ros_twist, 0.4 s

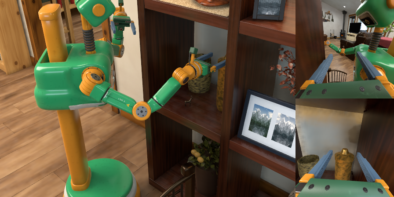R 589 -10 880, 74 67 -1, 67 -74 0, 80. L 187 156 953, 17 -98 -7, -97 -18 18, 80. Camera 328 -1402 1549, -3 85 -52, 100 0 -5

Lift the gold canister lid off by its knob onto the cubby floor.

right_twist: {linear: {x: 0.043, y: 0.031, z: -0.012}, angular: {x: 0.01, y: 0.00, z: 0.00}}
right_gripper: {position: 0.078}
left_twist: {linear: {x: 0.000, y: 0.000, z: 0.000}, angular: {x: 0.00, y: 0.00, z: 0.00}}
left_gripper: {position: 0.080}
